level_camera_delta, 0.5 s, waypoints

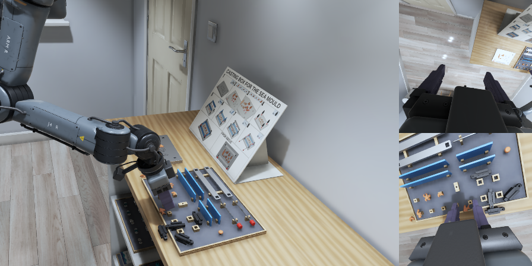R -43 608 813, 30 93 19, 33 8 -94, 34. L -208 110 1576, 0 100 0, 40 0 -91, 94. Base. Camera 665, 3 44 90, 100 -8 0

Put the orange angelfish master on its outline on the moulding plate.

R499500504507412502500 L500500500
